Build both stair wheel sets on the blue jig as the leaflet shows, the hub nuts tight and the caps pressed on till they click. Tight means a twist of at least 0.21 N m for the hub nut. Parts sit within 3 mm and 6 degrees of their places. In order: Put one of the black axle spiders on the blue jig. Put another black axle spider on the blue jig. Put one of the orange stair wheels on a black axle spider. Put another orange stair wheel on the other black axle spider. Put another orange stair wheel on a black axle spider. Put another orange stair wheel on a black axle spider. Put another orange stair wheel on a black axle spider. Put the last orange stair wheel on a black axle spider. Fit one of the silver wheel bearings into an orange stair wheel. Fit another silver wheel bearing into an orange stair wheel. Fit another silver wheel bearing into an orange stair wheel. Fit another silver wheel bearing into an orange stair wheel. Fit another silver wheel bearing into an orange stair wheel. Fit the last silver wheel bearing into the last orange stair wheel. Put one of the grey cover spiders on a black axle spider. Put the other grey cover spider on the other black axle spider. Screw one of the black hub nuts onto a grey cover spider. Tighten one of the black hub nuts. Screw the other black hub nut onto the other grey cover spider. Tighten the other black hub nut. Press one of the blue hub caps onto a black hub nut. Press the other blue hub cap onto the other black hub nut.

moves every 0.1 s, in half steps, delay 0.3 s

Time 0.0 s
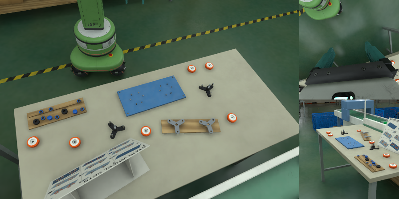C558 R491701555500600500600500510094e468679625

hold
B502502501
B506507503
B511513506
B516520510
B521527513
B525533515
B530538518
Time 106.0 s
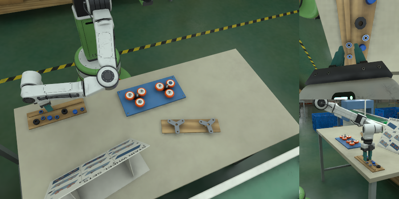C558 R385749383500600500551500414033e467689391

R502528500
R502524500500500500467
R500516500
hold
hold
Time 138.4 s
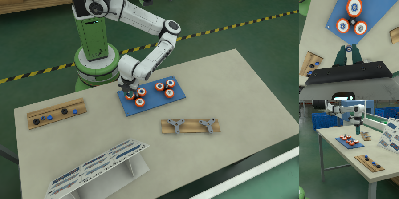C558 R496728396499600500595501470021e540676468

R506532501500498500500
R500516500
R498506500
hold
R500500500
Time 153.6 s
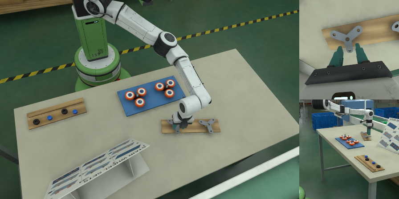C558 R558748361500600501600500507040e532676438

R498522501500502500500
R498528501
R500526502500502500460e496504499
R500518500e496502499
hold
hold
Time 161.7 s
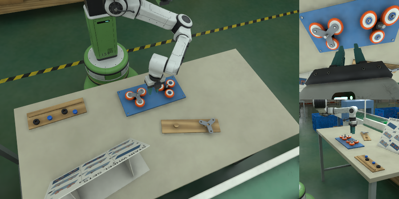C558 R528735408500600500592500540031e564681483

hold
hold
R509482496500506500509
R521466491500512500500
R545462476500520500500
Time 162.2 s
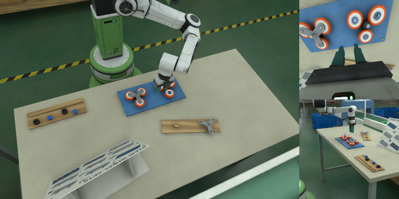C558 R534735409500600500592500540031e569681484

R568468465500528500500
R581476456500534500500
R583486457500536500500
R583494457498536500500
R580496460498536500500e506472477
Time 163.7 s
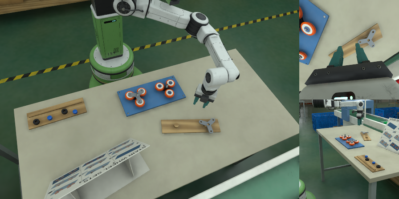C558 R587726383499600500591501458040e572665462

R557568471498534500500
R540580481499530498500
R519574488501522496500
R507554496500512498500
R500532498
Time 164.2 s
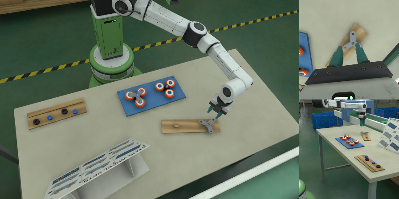C558 R605738374499600500573501431040e565670444

R500514500
R500504500
hold
hold
hold
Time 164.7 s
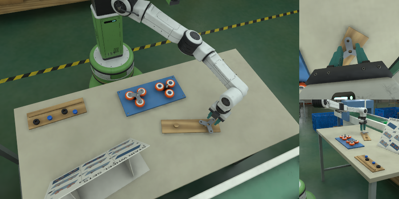C558 R607748373500600500567500426040e563673440

R498510501
R498520501
R498526500498502500500
R498524500498502500460
R500518500
R500508500
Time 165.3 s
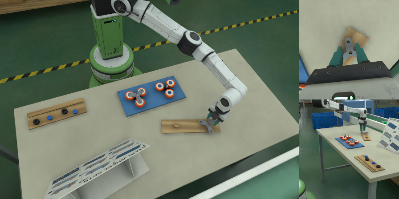C558 R606751373500600500567500426040e562675440

hold
hold
hold
hold
hold
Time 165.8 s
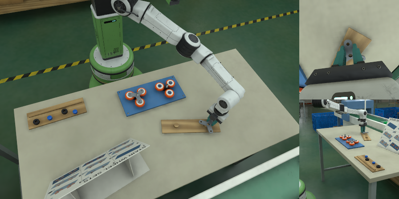C558 R606754373500600500566500425023e561676440

R500478502e511482507
R497452503500498500500e520472519
R491422510500496500500
R481408518500496500500
R467406535500494500500
R453416550501494502500
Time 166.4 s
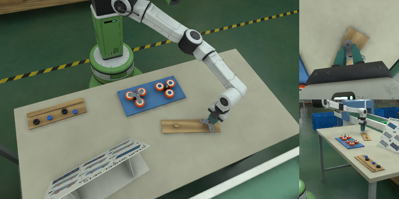C558 R605745374500600500567499426023e565671444

R439434565501494502500e528476594
R428454575501492502500e523480600
R422476582501492502500
R420490583501494502500
R418498583501494502500
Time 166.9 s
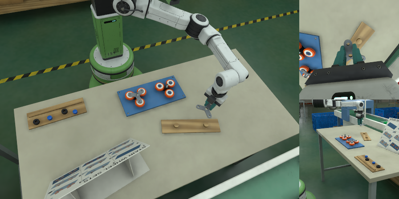C558 R592726387501600499571499430023e573664468

R417500585501492502500e497508588
R419500585501492502500
R420500583501494502500
R420506583501494502500
R420512581500494500500e482514574
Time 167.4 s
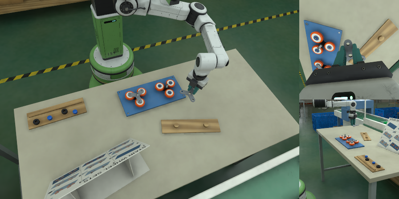C558 R571725409501600500576499435023e572666491

R425522576500494500500
R434534568501494502500
R456544545501496502500
R479546519
R495532505
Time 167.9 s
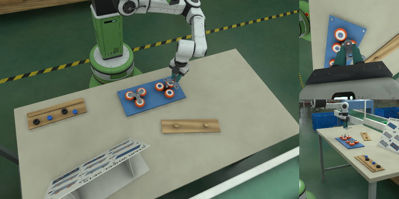C558 R550731430500600500579500439023e567671510

R500516502
R500506500
hold
hold
R500500500
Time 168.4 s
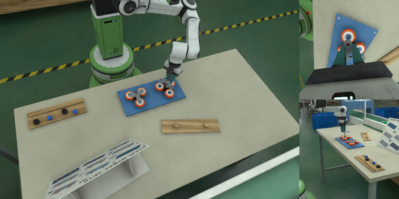C558 R549737431500600500579500439023e565676512

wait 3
R500508502
R501518502500498500500
R502524500
R500524500
R500520500
R500518502
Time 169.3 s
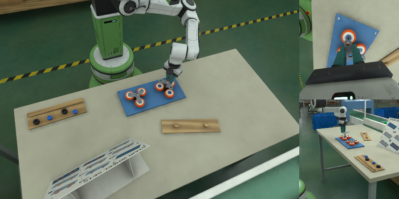C558 R549740431500600500580500440023e564677512

R500522500
R500526500
R500526500
R500522500
R500512500
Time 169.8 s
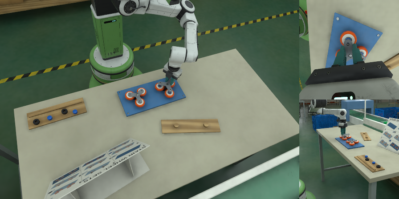C558 R549746431500600500580500440023e563681512

hold
hold
R500500500500500500515
R500500500500500500508
hold
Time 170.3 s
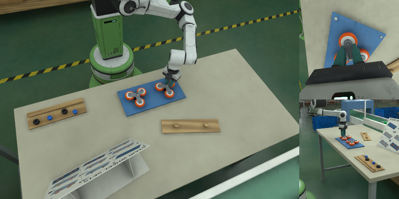C558 R549749431500600500580500440023e562682512

hold
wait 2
R500488502
R500468502
R486450497500496500512
R464438487500492500500e518476478
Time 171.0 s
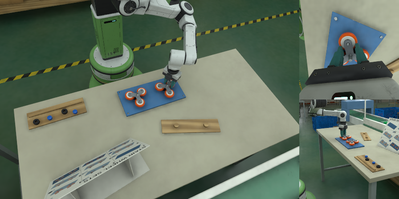C558 R549749431500600500580500440031e562682513

R437442478500488500500
R414460473500486500500
R399480467500484500500
R395492466500482500500
R395496466500480500500e507520390
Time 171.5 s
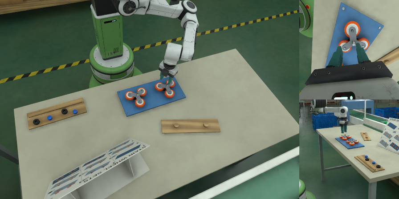C558 R537736427500600500585500447043e566679505

R395498466502480500500e507506380
R395500466502480500500e502496369
R393500465500478502500e488502367
R393500465500478502500e478498363
R395500466500478502500e463500365
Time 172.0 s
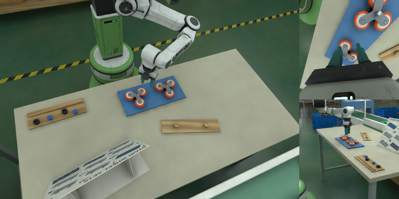C558 R510734418501600500593500462043e568683475

R395500466500478500500e448508368
R395498466500476500500e440500370
R395500466500476500500e429502377
R395500466498476501500e420508392
R393500465498478501500e417494395
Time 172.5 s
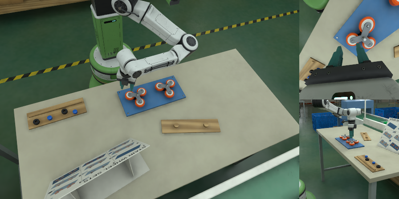C558 R482734408501600501598500482043e558684439

R395498466500478502500e411490404
R395498466500478500500e405504419
R395500466500478502500e401514434
R395500466500478502500e399510442
R395500466500478500500e399506448
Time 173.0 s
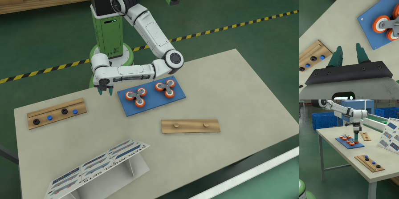C558 R454734399501600500600499503043e535683412

R395500466498480500500e398502454
R395502466498480501500e398500462
R397508466500480502500e400502471
R398516464500482502500e401500477
R407532467498484501500
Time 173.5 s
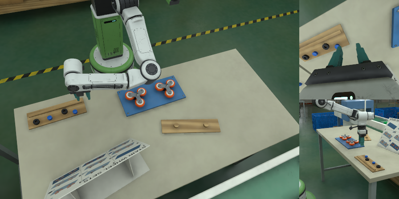C558 R424735388501600500597499524043e508685398

R422550473498484501500
R447560481498488501500
R474556489498494500500
R493542494
R500522498500498502500
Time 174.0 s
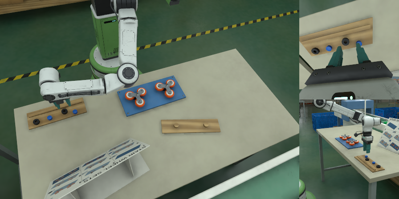C558 R404745382500600500593500536043e486688395

R502506499
hold
R500500500
hold
hold
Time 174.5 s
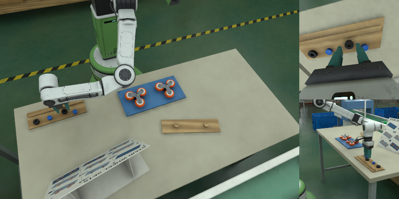C558 R404750381500600500593500538043e485691396

R500512500500502500500
R500526502
R500532502500502500500e497508503
R500528500500502500460
R500518500500502500460
R500508502500500500460
hold
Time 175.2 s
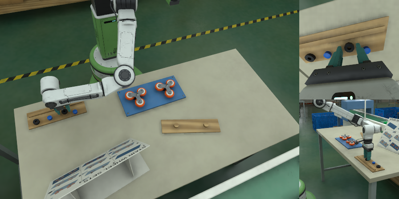C558 R404756381500600500593500536043e484693397

hold
R500500500500500500463
hold
hold
hold
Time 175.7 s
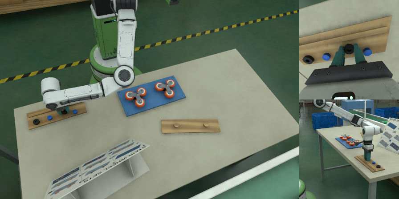C558 R403757381500600500593500536031e484693398

hold
R502478500500498500500
R508456502500494500500
R533438508500482500500
R559436519500472500500e560486498
R584446525500462500500e582496508
R598460530500458498500e592506521
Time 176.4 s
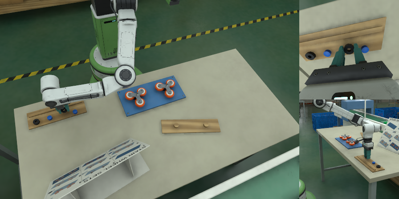C558 R406750382500600500591500542031e488691397

R605472532502454499500e598510530
R607478533502452499500e604494530
R607482533502450500500e607472526
R609482535500450498500e607468533
R609482535502448499500e603484550
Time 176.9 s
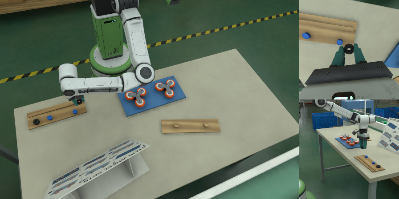C558 R431739390500600500569501573031e512691402

R609482535502446499500e599502568
R609482533502444500500e595508581
R607482533500444500500e591506589
R607482533500442498500e586504593
R607482533500442498500e576502599
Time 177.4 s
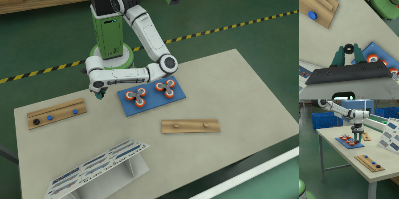C558 R459735399500600500528500596031e539688418

R609482533500444498500e576494608
R607482533500444500500e578466610
R607482535502444500500e569458614
R607482533502446500500e554472623
R607482533500448500500e539484627
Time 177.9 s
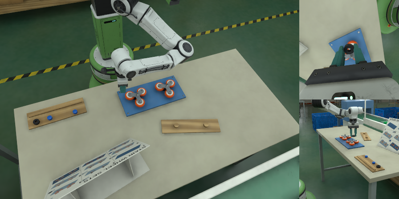C558 R490729409500600499471501596031e560686445

R607482533500448498500e529486625
R607482533500450498500e519484622
R607484533500452500500e508484619
R607488533500454500500e499486611
R605494532500456500500e492490601
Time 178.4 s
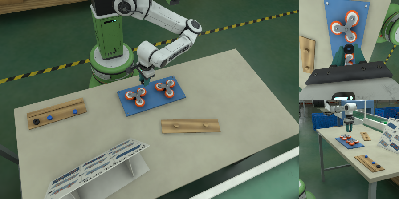C558 R518725418500600500431500572031e569680478

R600510529500460498500e485498585
R588526526500464498500e481510569
R555540518500476500500e481518543
R525544508500486500500e486520521
R506532501
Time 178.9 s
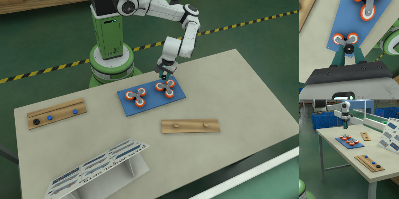C558 R542726425500600500410500544031e567679504

R500516500
R498506500
hold
hold
hold
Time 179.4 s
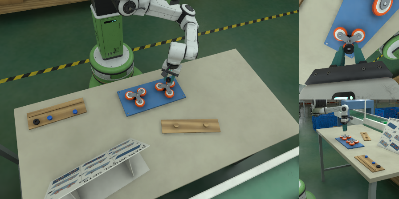C558 R545733427500600500408500539031e564683507

hold
R500514500
R502530500
R501538502
R500538502
R500532500
R500524500
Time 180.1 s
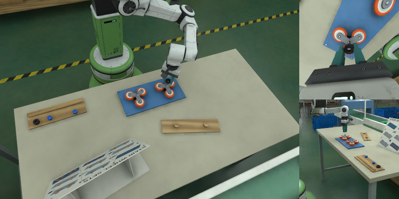C558 R545738426500600500408500539031e563685507

R498522500
R498524500e498504500
R500514500
hold
hold
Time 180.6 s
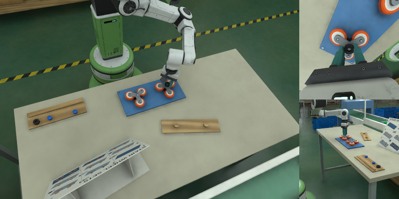C558 R545745427500600500408500539031e561689508

R500502500500534500500
R500502500500570500500
R500502500500596500500e520456493
R500502500500606500500
R500502500500612498500
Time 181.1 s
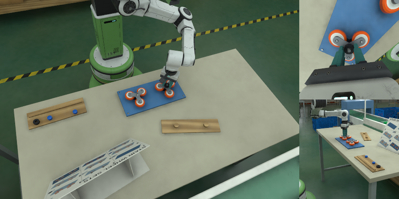C558 R545746427500600500415500553031e563686507

R500502500500614498500e520452484
R500502500500614500500
R500502500500614500500e518450486
R500502500500614500500
R500502502500614498500
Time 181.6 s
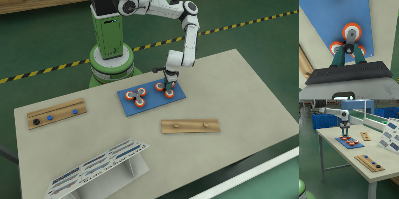C558 R545746426500600500496500600031e568673505

R500502502500614498500
R500502502500614500500e503488497
R500502500502614500500
R500502500500612498500e499506498
R500502500500612500500
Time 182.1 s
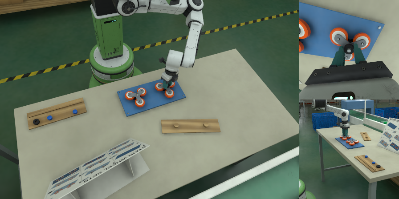C558 R545747426500600500584500555031e571664502

R500502502500614500500e499504504
R500502500500614498500e500504500
R500502500500614500500e498510501
R500502500500614500500e498506500
R500502500500614500500
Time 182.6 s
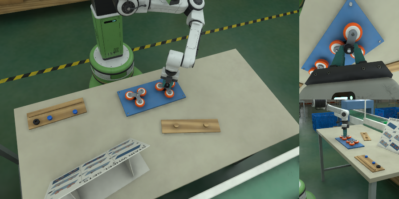C558 R545747426500600500590500457031e571664501

R500502500500614500500e500502500
R500502500500612500500e500504502
R500502500500612500500e497512503
R500502500500614500500
R500502498500614500500e500506502
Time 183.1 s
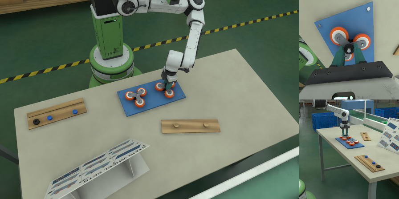C558 R545747427500600500510500401031e571664501

R500502498500614500500
R500502498500614500500e501498496
R500502498500612500500e500500498
R500502498500602500500
R500502498500586500500e501500502
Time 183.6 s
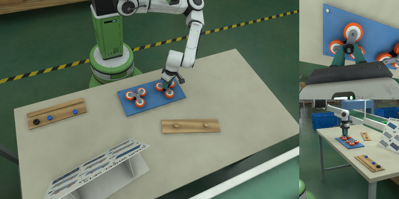C558 R545747427500600500420500440031e571663501

R500502498500552500500
hold
R500502498498504500500
hold
hold
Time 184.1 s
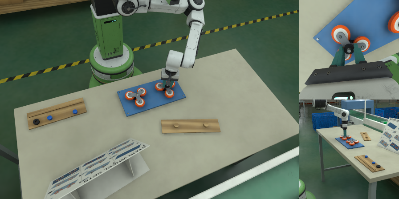C558 R545747427500600501400500506030e571663501

R500502498500500500514
R500502498500500500510
hold
hold
hold
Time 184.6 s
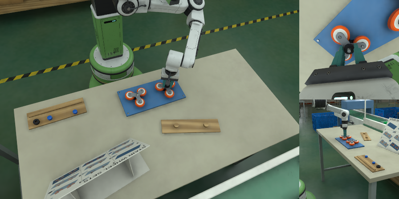C558 R545747427500600500400500507034e571663501

hold
R498498501500480500500
R498498501500448500500
R500500500500420500500
R500500500500402500500
R500500500500392500500
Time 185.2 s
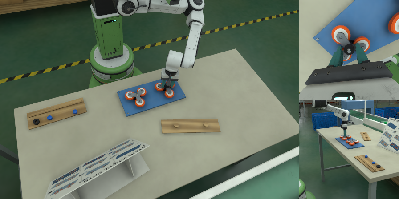C558 R545747427500600500402500483040e571665501

R500500500500390500500
R500500500500390500500
R500498500500390498500
R498500500500390500500
R500500500500390500500
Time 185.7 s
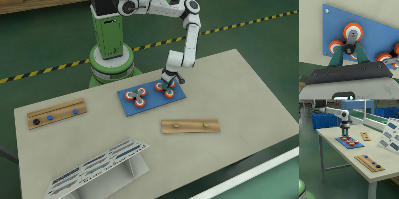C558 R545747426500600500450500413040e567676505

R500500500500388500500
R500500500500388498500
R500500500500390500500
R500500500500390500500
R500500500500390500500e480534499
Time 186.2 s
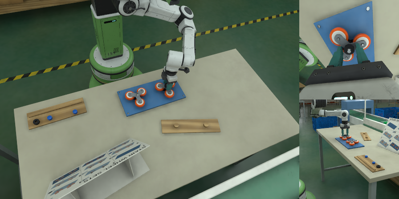C558 R545747427500600500547500412040e561689508

R498498500502390500500e488520497
R500500500502390500500e497506497
R500500500500390500500e504494499
R500500500500390500500e500502500
R500498500500388500500e498504500
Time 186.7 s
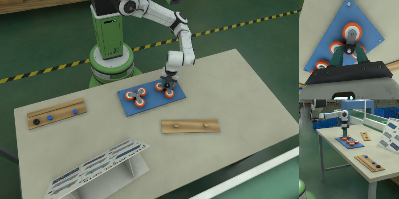C558 R545747426500600500600500493040e557697508

R500498500500388500500e502496500
R500498500500390500500e504492499
R498500500500390500500e500502500
R500500500500390500500e500502500
R500500502500394500500e500500500
